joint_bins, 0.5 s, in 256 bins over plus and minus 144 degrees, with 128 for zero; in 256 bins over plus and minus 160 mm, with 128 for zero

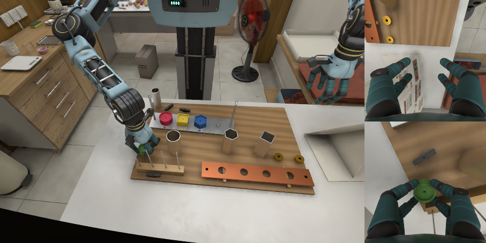R joints 65 27 -90 79 70 -74 -21, 495 -116 51, 0 0 -100, 25 97 0, 20, tips 19 -19 130, 19 17 130, -19 16 130, -19 -19 130. L joints 90 112 -101 126 -97 81 -159, 294 451 195, 0 0 -100, -100 -10 0, 55, tips 18 36 130, 19 -36 131, -19 -36 131, -19 36 131. Torso joints 783. Base. Camera 816 97 608, -63 -14 -76, -16 99 -4

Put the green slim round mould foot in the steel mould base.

128 128 128 128 128 128 128 10 128 128 128 128 128 128 128 128 128 128 128 128 128 128 128 128 128 128 128 127 128 128 128 128 128 128 128 128 128 128 128 128 128 128 128 128
